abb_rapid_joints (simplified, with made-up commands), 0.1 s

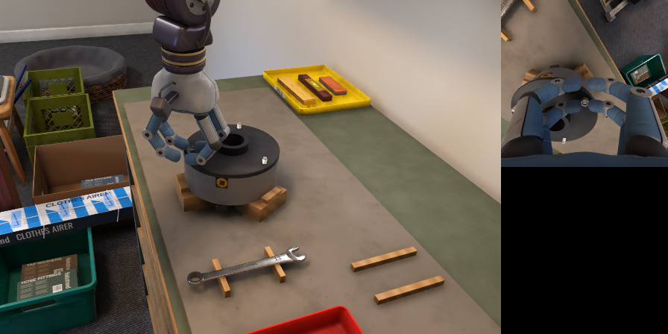R joints -24 15 112 1 53 -121, 742 195 106, -1 1 -100, -81 58 1, 7, tips 19 -11 131, 18 11 131, -18 12 131, -18 -12 131. Torso joints 293. Base. Camera 617 -377 483, 31 77 -56, 94 -35 4
MoveAbsJ [-24.1,14.9,112.4,0.7,52.8,-120.9], v10, fine, tool0;
g_MoveTo 6.7;
Set_thumb [18.8,-11.3,130.7];
Set_index [18.4,11.4,130.6];
Set_middle [-18.4,12.4,131.0];
Set_ring [-18.4,-12.3,130.7];
Set_torso [293.1];
Set_base [0.0,0.0,0.0];

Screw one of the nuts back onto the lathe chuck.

MoveAbsJ [-24.1,14.9,112.4,0.2,52.6,-126.5], v20, fine, tool0;
g_MoveTo 0.0;
Set_thumb [18.8,-7.2,130.7];
Set_index [18.4,6.4,130.6];
Set_middle [-18.4,12.4,130.0];
Set_ring [-18.4,-7.3,130.7];
